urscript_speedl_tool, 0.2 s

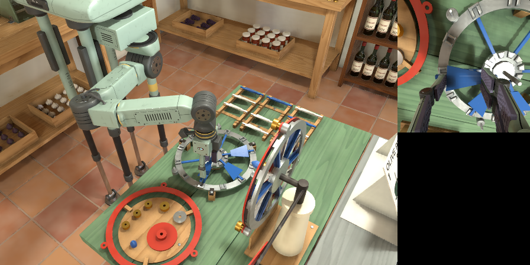R -13 820 703, 0 100 0, 37 0 93, 61. Base. Camera 907, -3 69 72, 100 5 0

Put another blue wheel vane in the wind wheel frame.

speedl(in_tool([0.000, 0.004, 0.051, 0.00, 0.00, 0.00]), a=5)
rq_move(141)
set_base([0.000, 0.000, 0.00])
